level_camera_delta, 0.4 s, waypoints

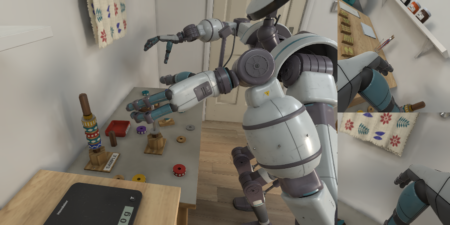R -86 334 1285, -55 81 -18, -83 -55 5, 119, tips 21 -14 152, 30 130 154, 6 130 154. L -52 227 489, -78 30 55, 51 -20 84, 119, tips 21 13 152, 30 -130 154, 6 -130 154. Camera 605, -1 50 86, 100 2 0

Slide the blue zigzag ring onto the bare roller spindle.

R542564528467530464500t500500500i500500500m500500500 L500500500
